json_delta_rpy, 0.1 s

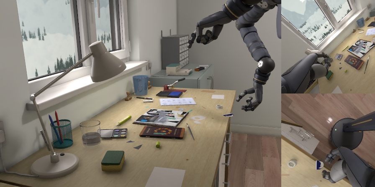R 87 -350 67, 65 -50 -57, -45 35 -82, 29, tips 15 24 124, 24 66 125, 6 68 125, -10 40 66, -22 39 59. L 470 -30 382, 14 -16 -98, -63 75 -21, 0, tips 32 -78 95, 29 -110 121, 5 -40 64, -10 -38 59, -22 -37 55. Camera 925 795 474, -26 -93 -24, -96 28 -4

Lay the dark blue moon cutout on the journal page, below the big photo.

{"right": {"position": {"x": 1.2, "y": -0.6, "z": -3.2}, "grip": 0.25, "thumb": {"thumb_x": 0.5, "thumb_y": 3.8, "thumb_z": -0.8}, "index": {"index_x": -0.5, "index_y": -1.5, "index_z": -0.4}, "middle": {"middle_x": 0.0, "middle_y": -1.6, "middle_z": -0.4}}}
